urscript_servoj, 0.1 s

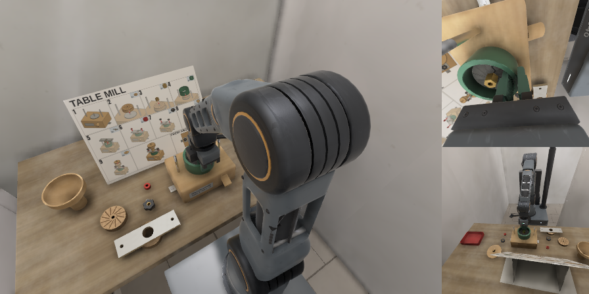R joints 5 0 133 0 46 84, 367 -28 122, 1 0 -100, -100 -1 -1, 11. Torso joints 488. Base. Camera 7 127 662, 56 -33 -76, -51 -86 0
servoj([0.0900, 0.0045, 2.3226, -0.0002, 0.8081, 1.4745])
rq_move(224)
set_torso([0.488])
set_base([0.000, 0.000, 0.0000])

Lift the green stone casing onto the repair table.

servoj([0.0900, -0.0032, 2.3203, 0.0002, 0.8170, 1.4744])
rq_move(255)
set_base([0.000, 0.000, 0.0001])
